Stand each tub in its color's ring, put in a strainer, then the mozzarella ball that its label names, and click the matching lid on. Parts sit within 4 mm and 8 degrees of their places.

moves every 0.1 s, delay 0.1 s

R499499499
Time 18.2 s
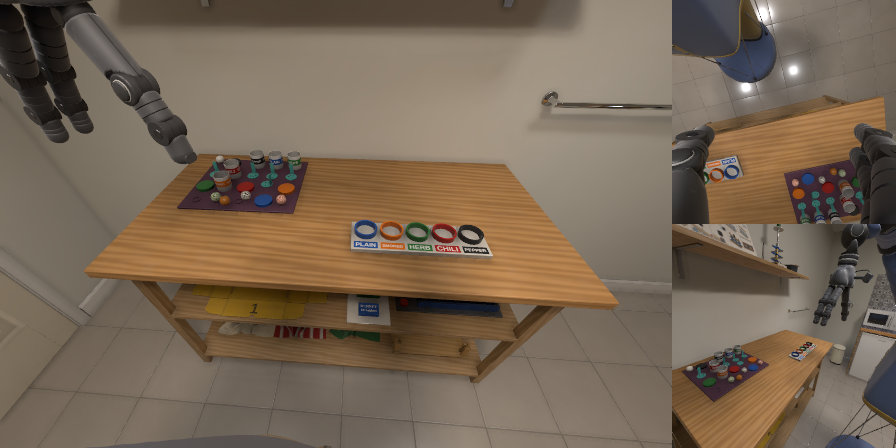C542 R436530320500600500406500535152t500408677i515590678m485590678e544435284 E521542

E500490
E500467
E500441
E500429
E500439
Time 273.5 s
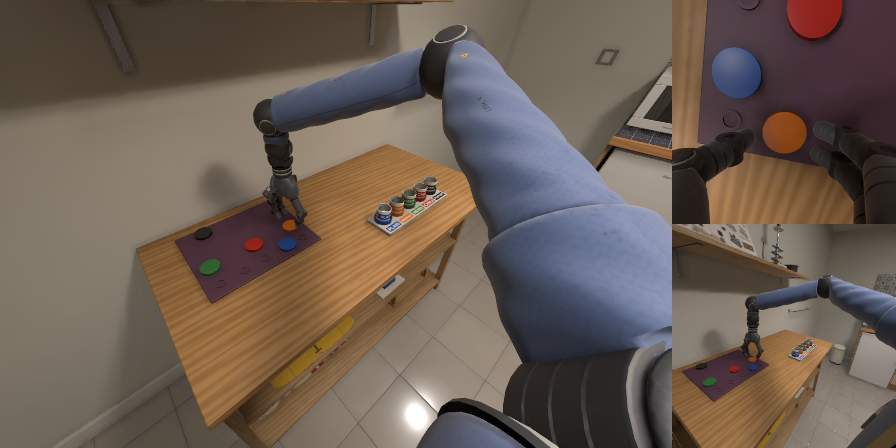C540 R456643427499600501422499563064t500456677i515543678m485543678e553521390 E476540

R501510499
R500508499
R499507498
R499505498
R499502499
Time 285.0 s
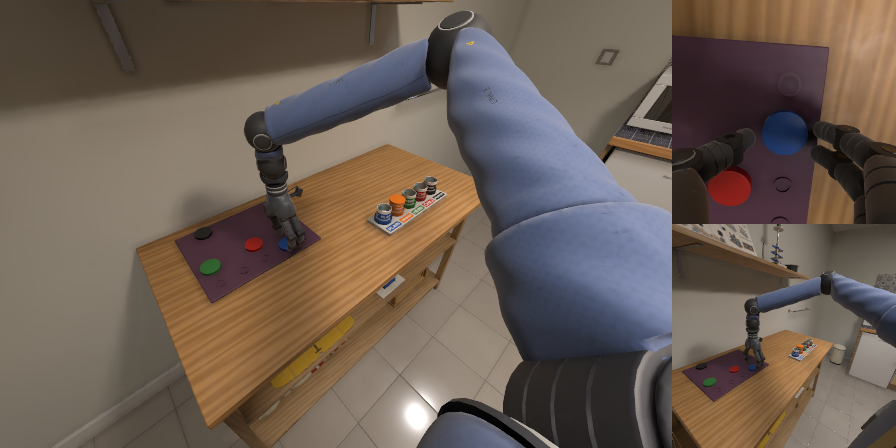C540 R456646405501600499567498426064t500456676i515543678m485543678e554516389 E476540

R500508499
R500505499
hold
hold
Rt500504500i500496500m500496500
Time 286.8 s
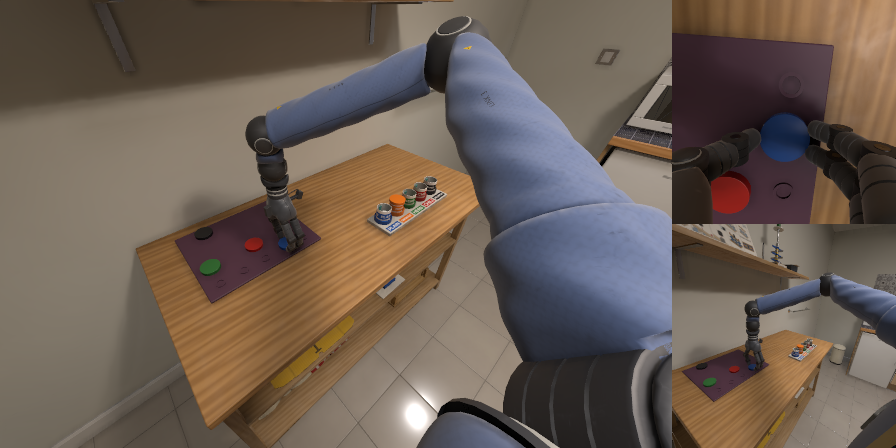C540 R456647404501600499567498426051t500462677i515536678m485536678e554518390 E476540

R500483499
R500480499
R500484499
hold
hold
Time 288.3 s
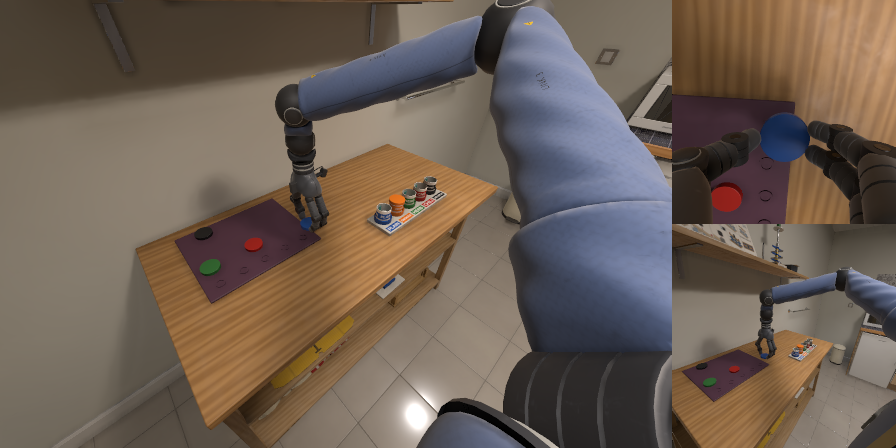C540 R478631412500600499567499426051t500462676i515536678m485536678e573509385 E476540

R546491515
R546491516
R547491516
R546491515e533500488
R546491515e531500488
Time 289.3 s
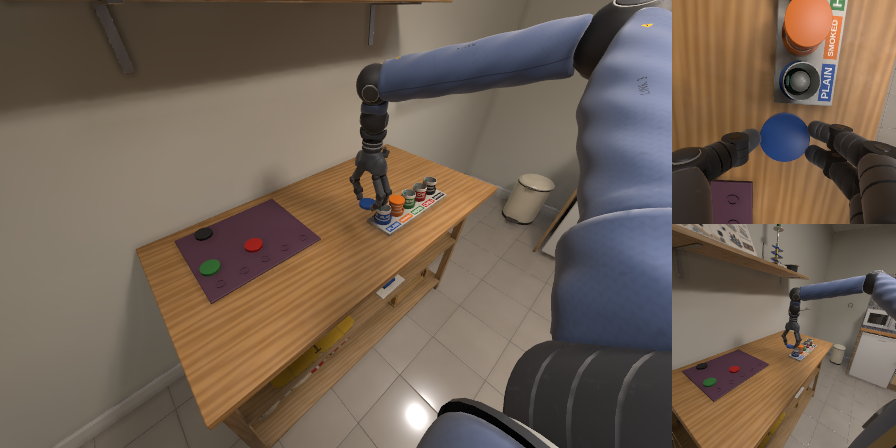C540 R529625431500600499567499426051t500462676i515536678m485536678e613510370 E476540

R525505508e512507496
R514508504
R505506500
R501501499
hold
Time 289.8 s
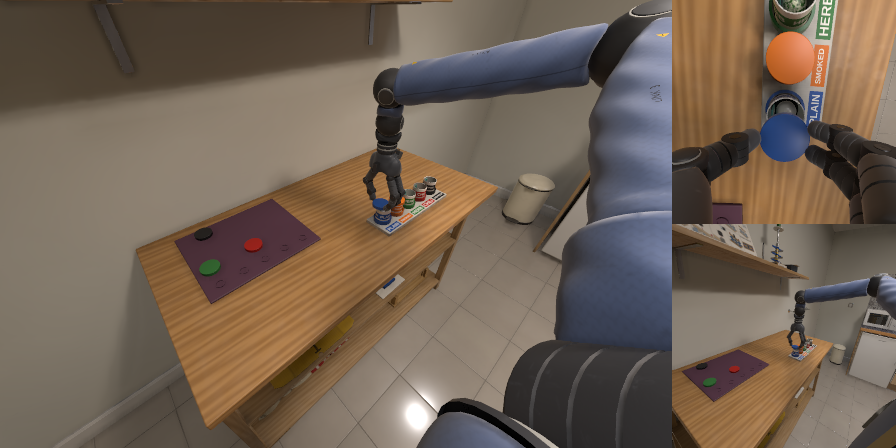C540 R536628433501600499567499426051t500462676i515536678m485536678e617512369 E476540

hold
R505501503
R509503507
R509505506
R505505503
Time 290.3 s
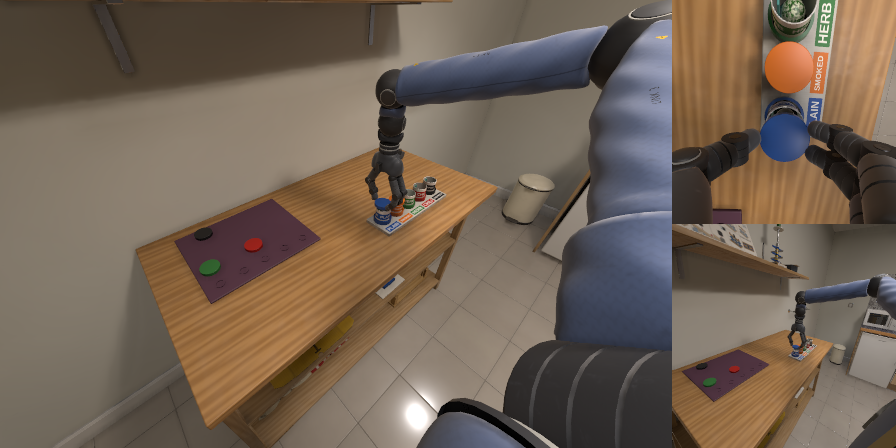C540 R539629436501600499567499426051t500462676i515536678m485536678e617513369 E476540

R502505500
R500504499
R499504499
R499503499
R499503499
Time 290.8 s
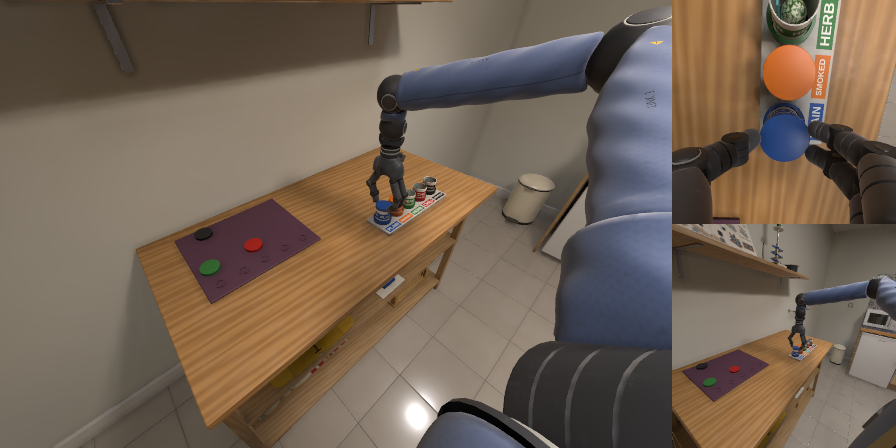C540 R540633436501600499567498426051t500462676i515536678m485536678e618515369 E476540

R499503499
hold
hold
R500498498
hold
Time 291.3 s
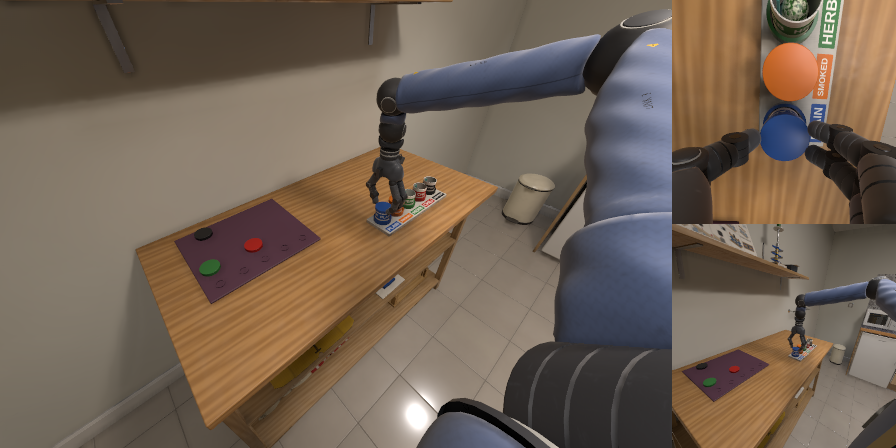C540 R539634436501600499567499426051t500462676i515536678m485536678e617516370 E476540

hold
hold
R498501501t500502500i500499500m500499500
R497503501t500499500i500499500m500499500
R497502498t500498500i500502500m500502500
R498500495t500497500i500503500m500502500
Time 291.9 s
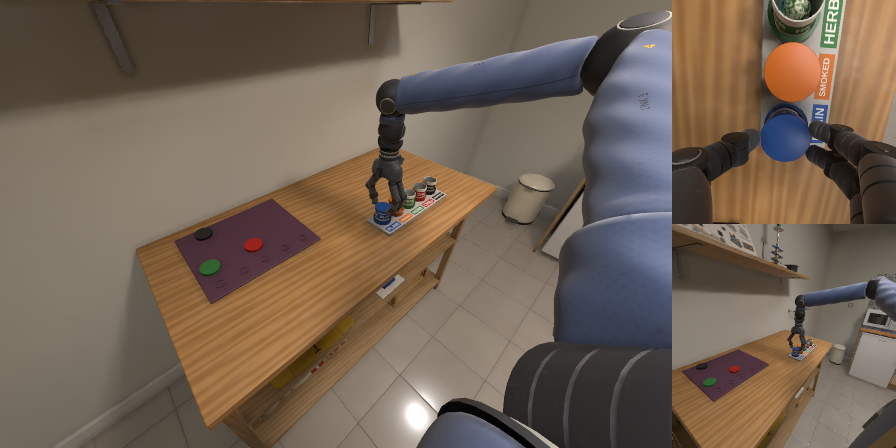C540 R539635437501600499567499426053t500461676i515538678m485537678e617516370 E476540

R500500495t500497500i500503500m500503500
R503499496
R504498498
R504498500
R501498503
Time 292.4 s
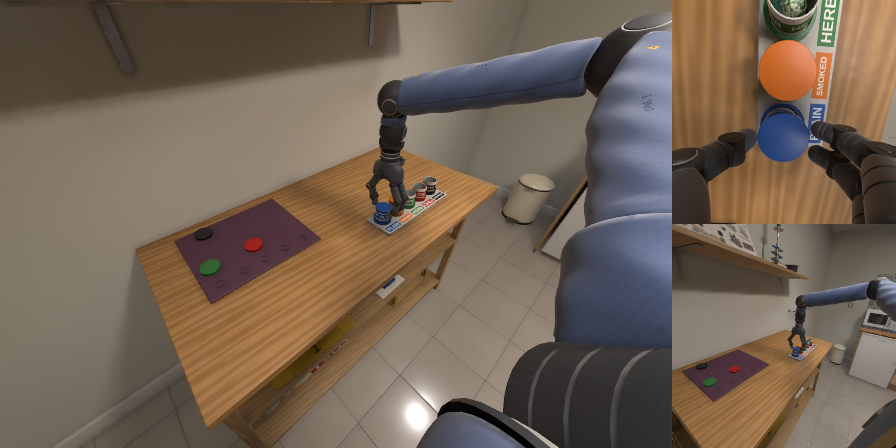C540 R540635436501600499567499426059t500458676i515540678m485540678e618517370 E476540

R499498503
R496498502
R495499499
R497499497
R500498496
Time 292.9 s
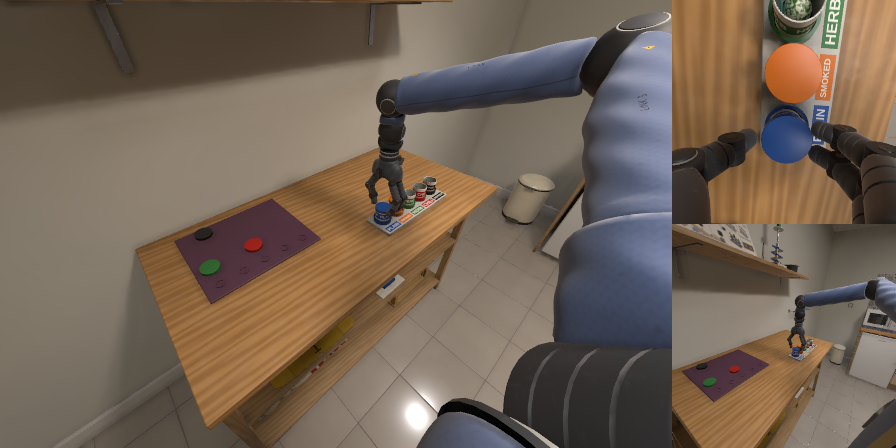C540 R539635437501600499567499426059t500458676i515540678m485540678e617516370 E476540

R502498496
Re499499500
hold
hold
Rt500497500i500503500m500503500
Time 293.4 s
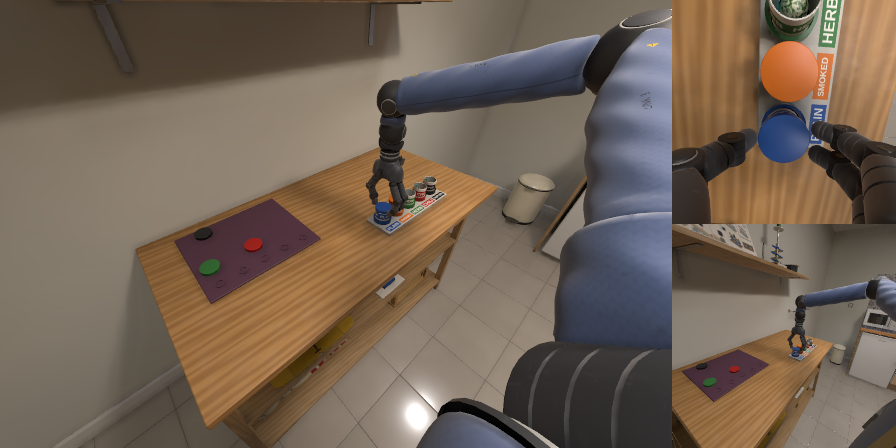C540 R540635436501600499567499426059t500458676i515540678m485540678e617516370 E476540

hold
R499497499t500498500
hold
R499497499
R500493499
R498487498
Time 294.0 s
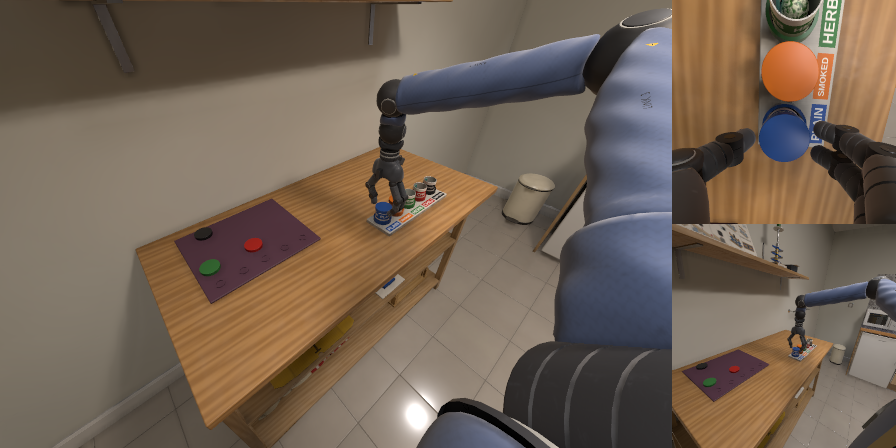C540 R540635436501600499567499426064t500456676i515543678m485543678e617515370 E476540

R491481496
R481478493
R466484489
R453492485e470491513
R448500484
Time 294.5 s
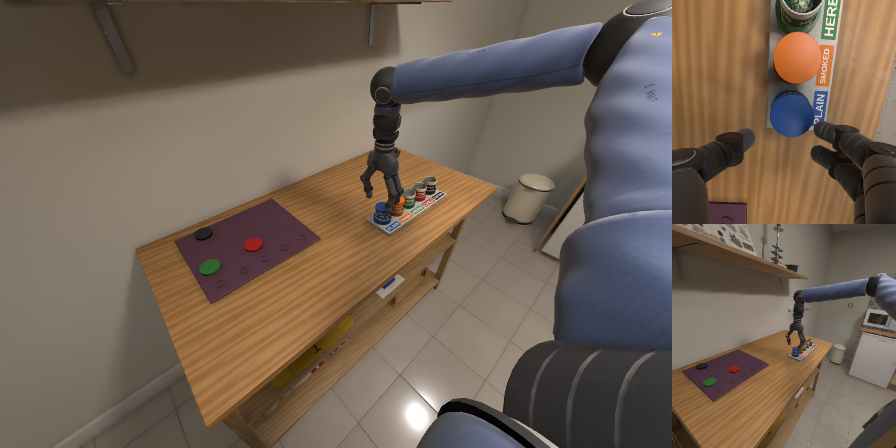C540 R529627434501600499567499426064t500456676i515543678m485543678e610511372 E476540

R448503484
R449505484
R448504484e464500515
R448504483e462500514
R447504483e461501513
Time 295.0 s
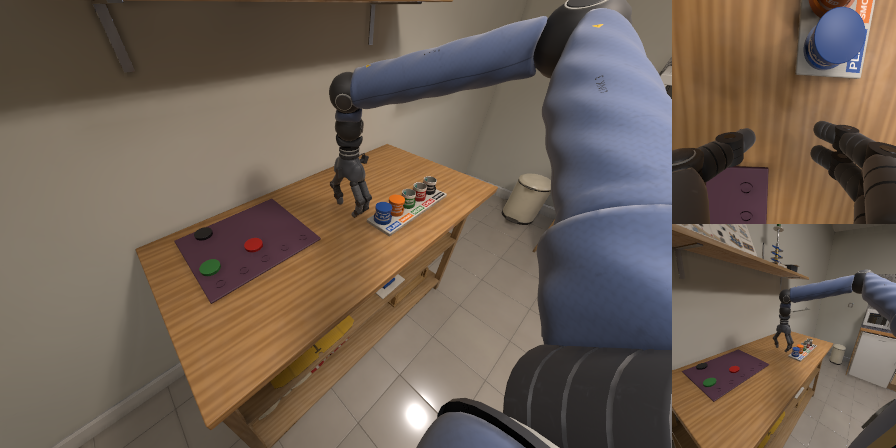C540 R505629426502600499567498426064t500456676i515543678m485543678e595509378 E476540

R448505483e461504513
R449504484e460504512
R449504484e459505511
R449504484e459505509
R448504484e458506508
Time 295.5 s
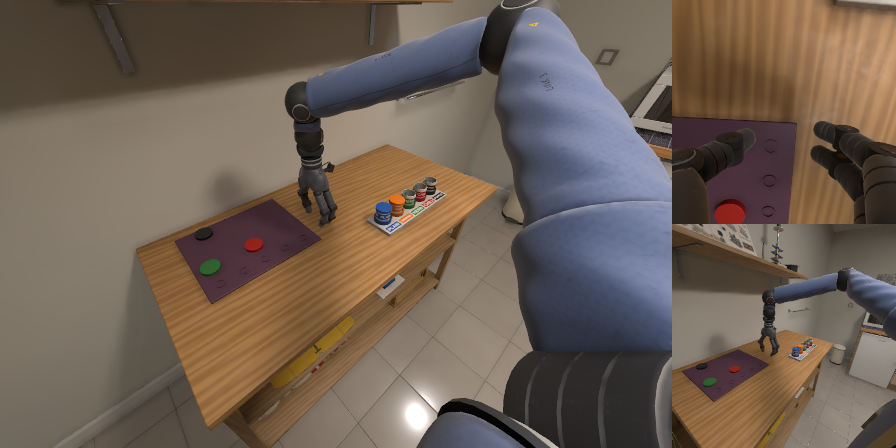C540 R478632418502600499567498426064t500456676i515543678m485543678e573509385 E476540

R448505484e456507507
R449505484e456506505
R449505483
R449505483
R450506484
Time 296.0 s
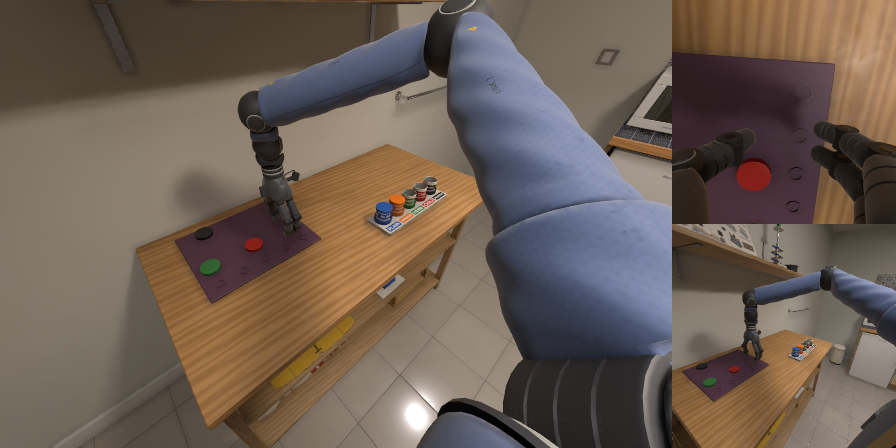C540 R449636409502600499567498426064t500456676i515543678m485543678e545512388 E476540

R454510485
R461512487e464512500
R474513491e475511500
R485512495e485510501
R495507497
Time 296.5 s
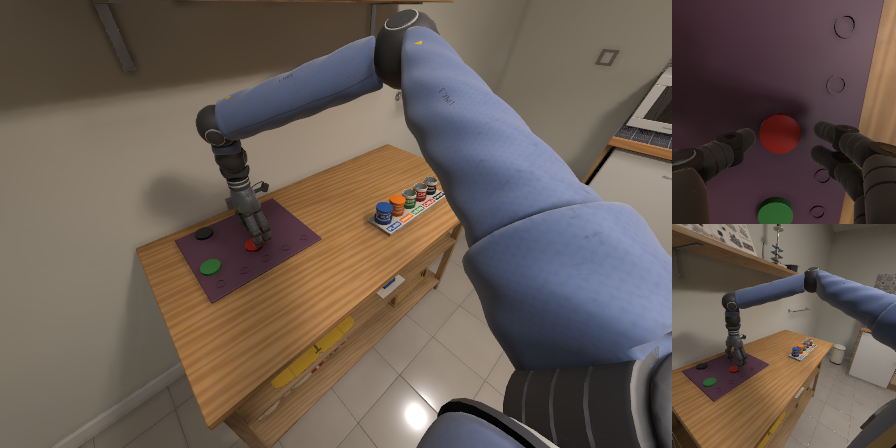C540 R430641404502600498567498426064t500456676i515543678m485543678e529516388 E476540

hold
hold
hold
R498504500
R498508500
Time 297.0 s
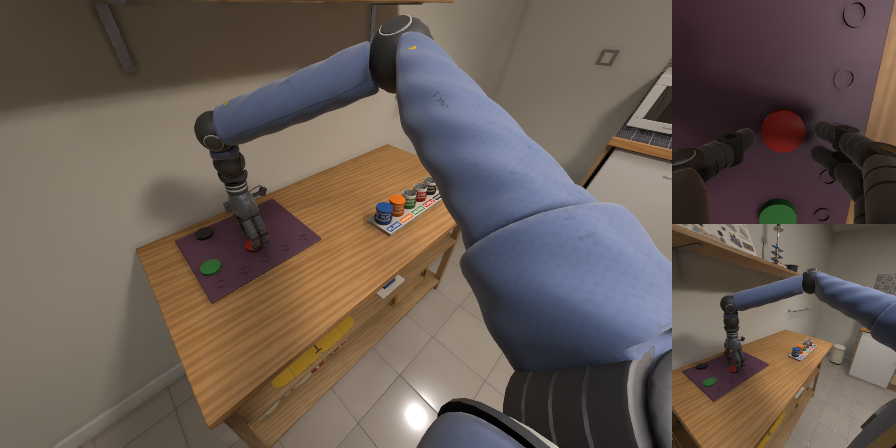C540 R429644404501600499567498426064t500456676i515543678m485543678e528518388 E476540

R499511500
R500509500
R500507499
R500504499
R499502499
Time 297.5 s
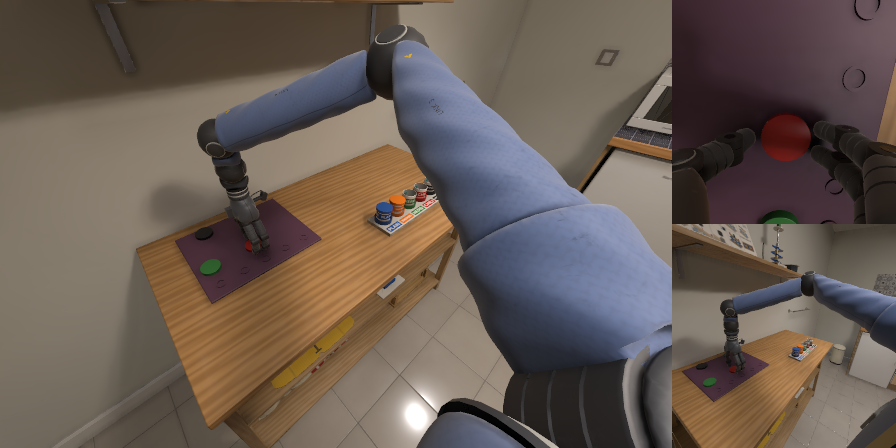C540 R429649404501600499567498426064t500456676i515543678m485543678e527521389 E476540

hold
R500501498
hold
Rt500504500i500496500m500496500
R500500499t500512500i500488500m500488500
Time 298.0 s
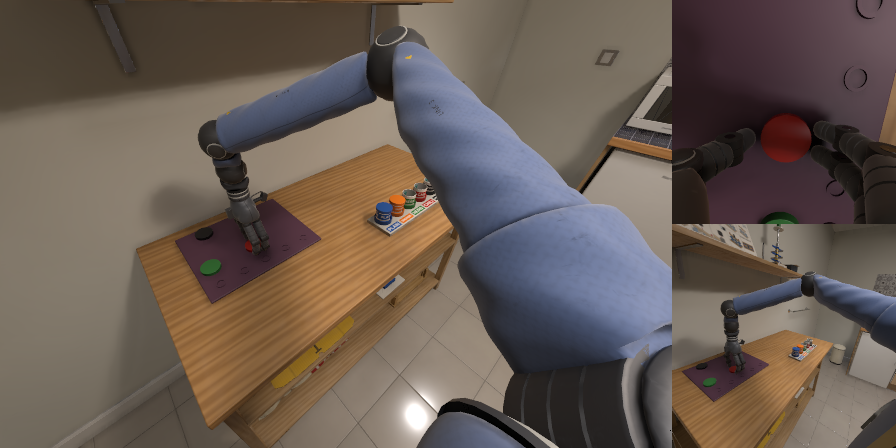C540 R429649404501600499567499426064t500456676i515543678m485543678e527521389 E476540

Ri500488500
R500499498t500503500i500498500m500498500
R500500498t500501499i500500499
Rm500500499
Rt500504499i500497499m500496499
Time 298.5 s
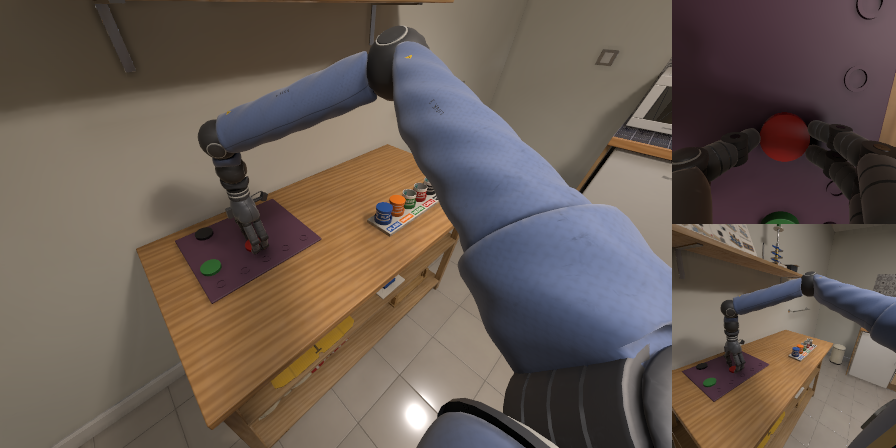C540 R429649404501600499567499426053t500461676i515537678m485537678e527521389 E476540

Rt500504500
hold
R500499498
R500498498
R500496499
R499494499
R499491499
R499488498
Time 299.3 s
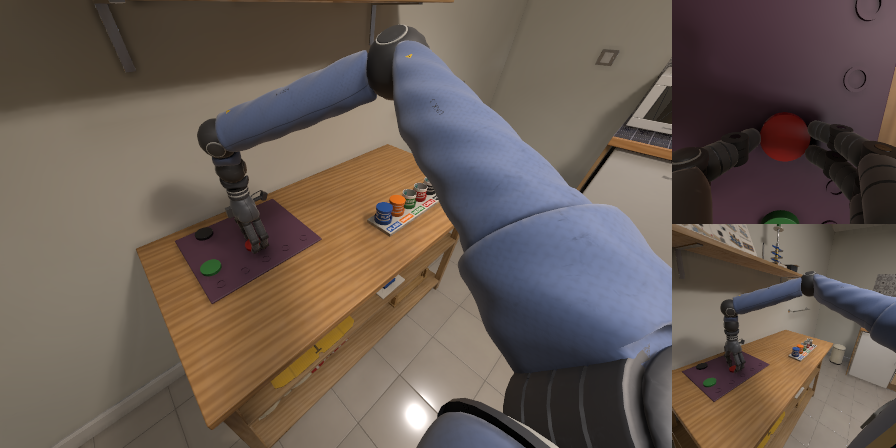C540 R429648404501600499567498426052t500462677i515536678m485536678e527521389 E476540

R500483499
R500479499
R499484499
hold
hold
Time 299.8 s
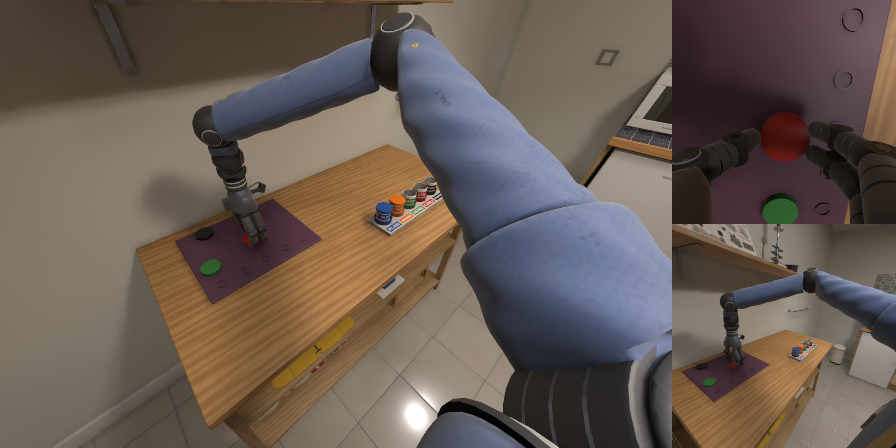C540 R429641404501600499567499426052t500462677i515536678m485536678e528516388 E476540

R500499499
hold
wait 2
R500499498
hold
R500499499
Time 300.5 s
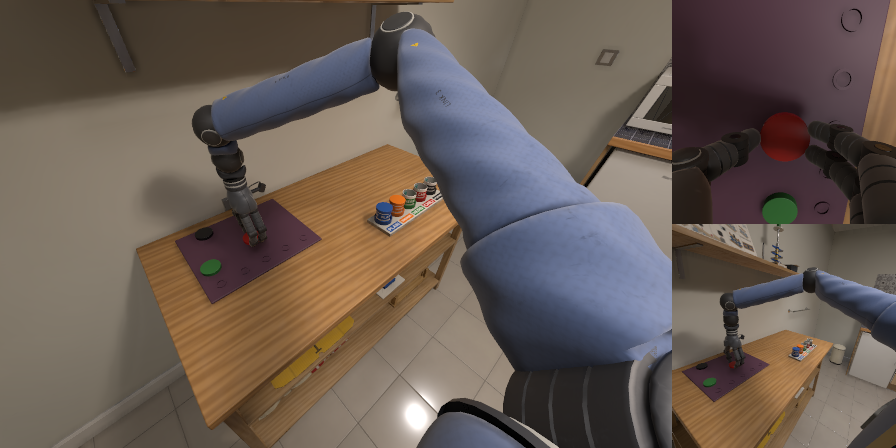C540 R429641404501600499567498426052t500462677i515536678m485536678e528516388 E476540

hold
hold
R506491501
R514484505
R527482511e526490500
R539485516e535490500
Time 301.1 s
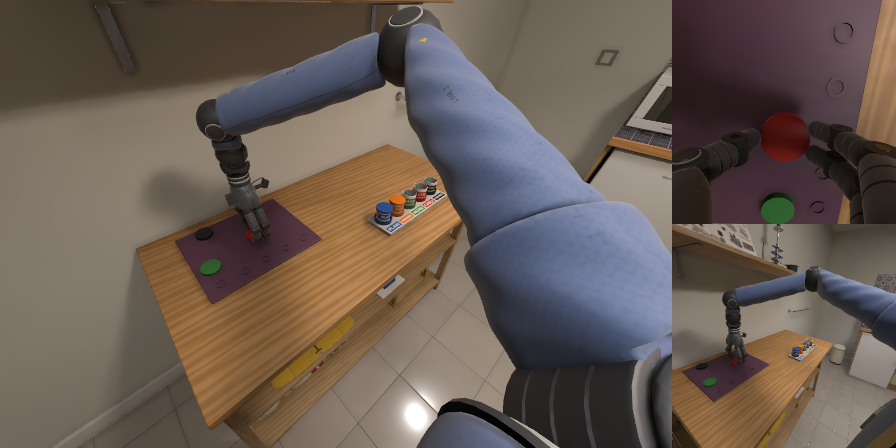C540 R433637406501600499567498426052t500462677i515536678m485536678e532515388 E476540

R546489519e540492500
R549492521
R549494521
R549494521
R550494521
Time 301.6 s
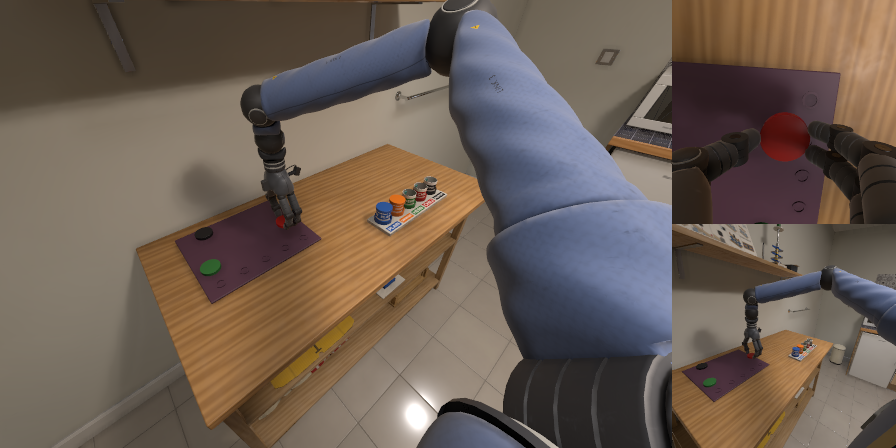C540 R460632418501600499567499426052t500462677i515536678m485536678e557510387 E476540

R551495521e539499496
R549495521e536498495
R549494521e535499494
R550494521e535501493
R550494520e533502493
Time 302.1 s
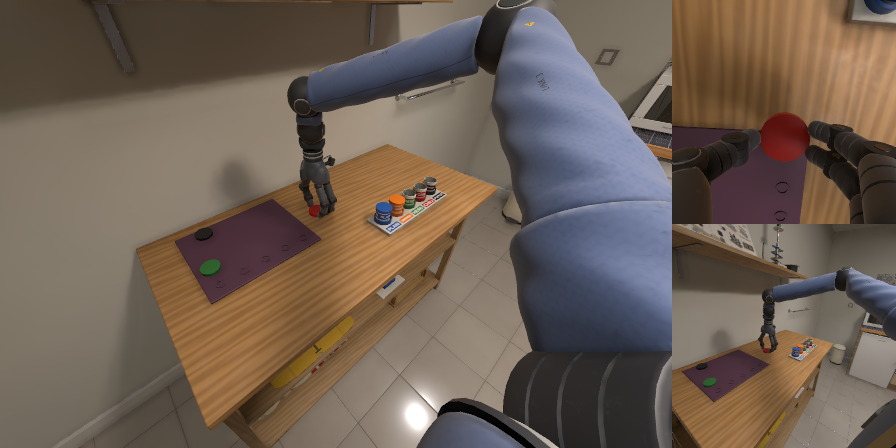C540 R484630428500600499567499426052t500462677i515536678m485536678e574509384 E476540

R550493521e532502493
R550494521e530501492
R550495521
R549494520
R549493520
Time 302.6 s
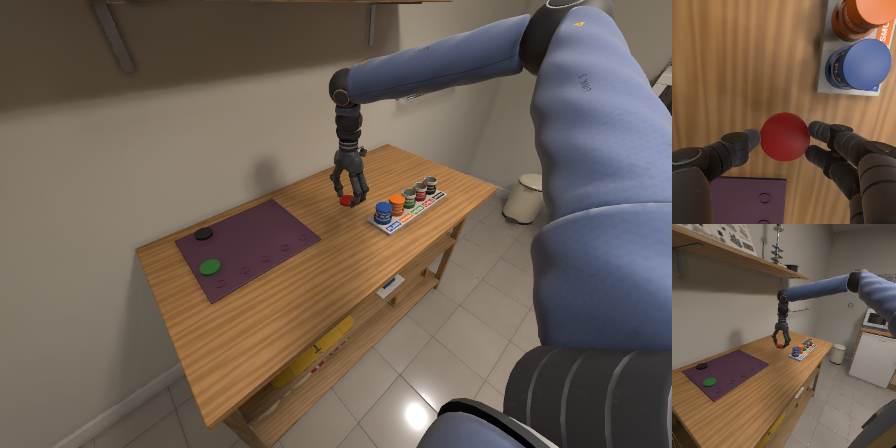C540 R510628440500600499567499426052t500462677i515536678m485536678e592509380 E476540

R549494520
R550494521e520502492
R549494521e517501493
R550493521e516503494
R549494520e514505495
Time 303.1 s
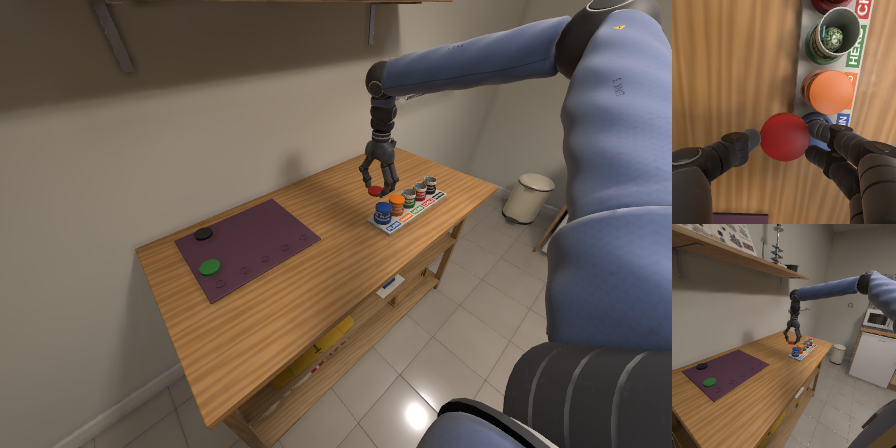C540 R539626453500600499567499426052t500462677i515536678m485536678e607510374 E476540

R549494520e513505495
R549494521e510505497
R549494520e508505498
R549496520e506506499
R545499518e503507501
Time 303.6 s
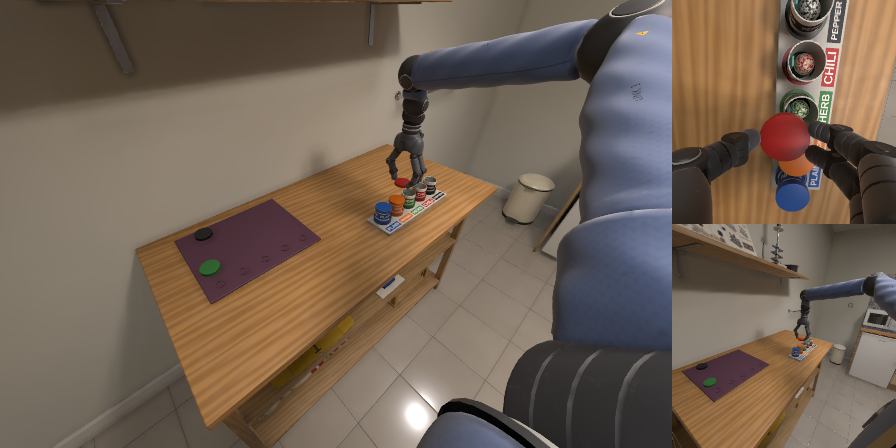C540 R563624463500600499567499426052t500462677i515536678m485536678e613511371 E476540

R539503516e500508503
R527507511
R515509506
R505506501
hold
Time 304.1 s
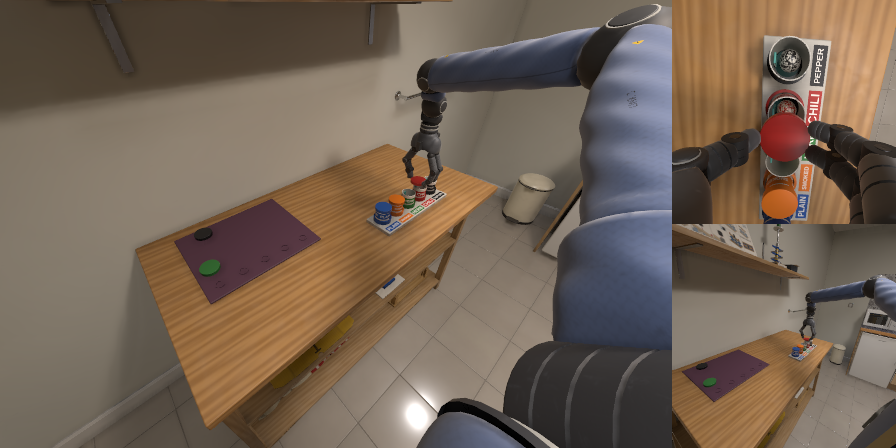C540 R578628470501600499567499426052t500462677i515536678m485536678e614514371 E476540

hold
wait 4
R499498499
hold
hold
hold
